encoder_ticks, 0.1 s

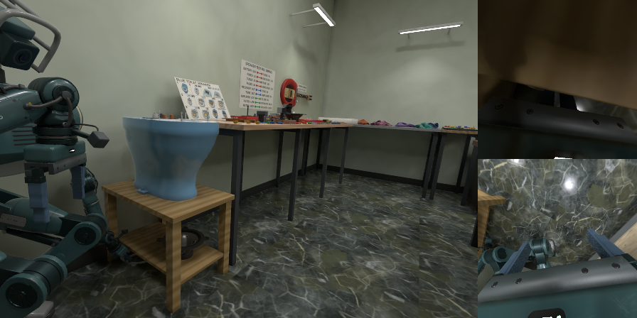R joints 57 66 -38 126 92 -115 55, 346 -298 657, -1 0 -100, 0 -100 0, 110. L joints 3 22 -53 18 -59 -20 161, 211 467 43, 36 42 -84, 75 -66 -1, 10. Torso joints 25. Base. Camera 630 -786 846, 13 98 -18, 99 -12 5
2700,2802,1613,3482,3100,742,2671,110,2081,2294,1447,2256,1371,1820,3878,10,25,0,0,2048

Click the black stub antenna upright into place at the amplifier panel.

2700,2802,1613,3482,3100,742,2671,110,2076,2298,1446,2265,1366,1814,3886,0,25,0,0,2048
